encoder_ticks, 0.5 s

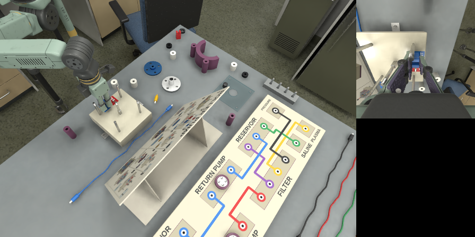R joints 62 111 -81 95 -68 97 -54, 722 -96 84, 0 0 -100, -100 0 0, 15. Torso joints 600. Base. Camera 1197 -261 783, -29 37 -88, 76 65 3
2754,3314,1129,3126,1277,3147,1431,15,600,0,0,2048

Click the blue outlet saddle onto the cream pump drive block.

2754,3313,1128,3126,1276,3146,1431,30,601,0,0,2048
